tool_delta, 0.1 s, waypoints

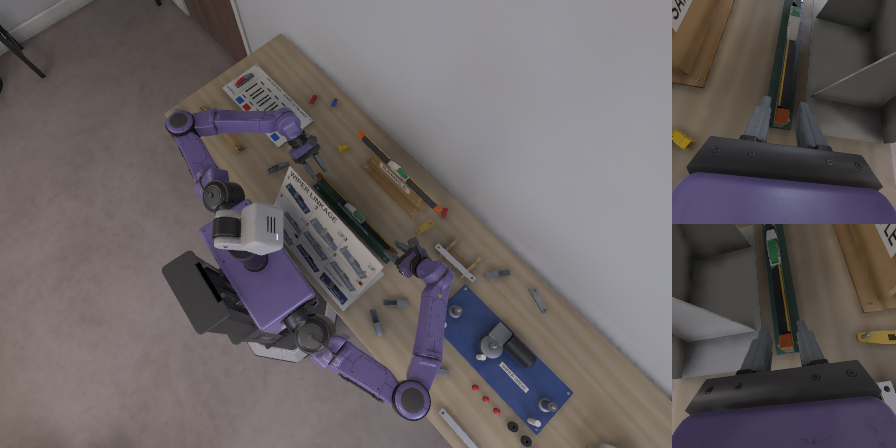R 174 1224 307, -48 69 54, 75 0 66, 36. L -77 1226 589, 48 67 -56, -75 -1 -66, 36. Base. Camera 2102, -1 95 31, 100 1 0

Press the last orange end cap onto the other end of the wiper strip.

R527499423499501499500 L528500423501501501500 B500500500
